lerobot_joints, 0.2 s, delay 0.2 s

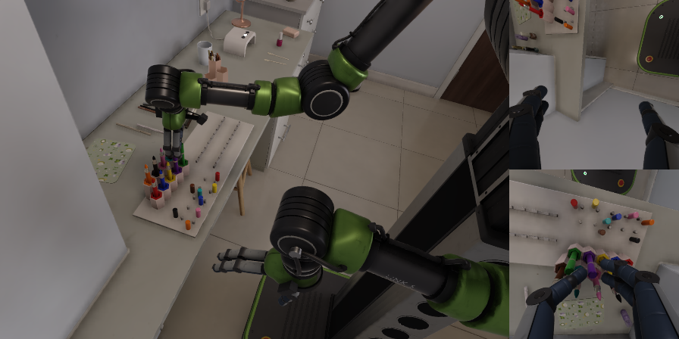R joints -21 20 74 -33 -96 -86, 566 -82 144, -3 12 -99, -25 96 12, 19, tips 0 -18 145, 12 17 146, -12 17 147. L joints 1 -42 140 0 -110 0, 246 222 206, 47 0 -88, -88 0 -47, 126, tips 0 75 145, 12 -74 147, -12 -74 147. Torso joints 740. Base. Camera 231 463 785, 13 -65 -75, -95 -31 11
{"right_j1.pos": -20.8, "right_j2.pos": 19.6, "right_j3.pos": 73.8, "right_j4.pos": -33.0, "right_j5.pos": -96.0, "right_j6.pos": -86.5, "right_grip.pos": 15, "right_thumb_x.pos": 0.0, "right_thumb_y.pos": -18.5, "right_thumb_z.pos": 145.5, "right_index_x.pos": 11.5, "right_index_y.pos": 17.3, "right_index_z.pos": 146.4, "right_middle_x.pos": -11.5, "right_middle_y.pos": 17.3, "right_middle_z.pos": 146.8, "left_j1.pos": 0.6, "left_j2.pos": -41.9, "left_j3.pos": 139.7, "left_j4.pos": 0.0, "left_j5.pos": -109.8, "left_j6.pos": -0.5, "left_grip.pos": 100, "left_thumb_x.pos": 0.0, "left_thumb_y.pos": 75.2, "left_thumb_z.pos": 145.4, "left_index_x.pos": 11.5, "left_index_y.pos": -74.1, "left_index_z.pos": 146.5, "left_middle_x.pos": -11.5, "left_middle_y.pos": -74.1, "left_middle_z.pos": 146.5, "t1.pos": 740.2, "forward.pos": 0.0, "left.pos": 0.0, "turn_left.pos": 0.0}

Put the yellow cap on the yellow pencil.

{"right_j1.pos": -25.3, "right_j2.pos": 6.2, "right_j3.pos": 83.3, "right_j4.pos": -33.0, "right_j5.pos": -92.2, "right_j6.pos": -85.0, "right_grip.pos": 16, "right_thumb_x.pos": 0.0, "right_thumb_y.pos": -18.9, "right_thumb_z.pos": 145.4, "right_index_x.pos": 11.5, "right_index_y.pos": 17.8, "right_index_z.pos": 146.3, "right_middle_x.pos": -11.5, "right_middle_y.pos": 17.8, "right_middle_z.pos": 146.8, "left_j1.pos": 0.6, "left_j2.pos": -41.7, "left_j3.pos": 139.6, "left_j4.pos": 0.0, "left_j5.pos": -109.9, "left_j6.pos": -0.5, "left_grip.pos": 100, "left_thumb_x.pos": 0.0, "left_thumb_y.pos": 75.2, "left_thumb_z.pos": 145.4, "left_index_x.pos": 11.5, "left_index_y.pos": -74.1, "left_index_z.pos": 146.5, "left_middle_x.pos": -11.5, "left_middle_y.pos": -74.1, "left_middle_z.pos": 146.5, "t1.pos": 740.2, "forward.pos": 0.0, "left.pos": 0.0, "turn_left.pos": 0.0}
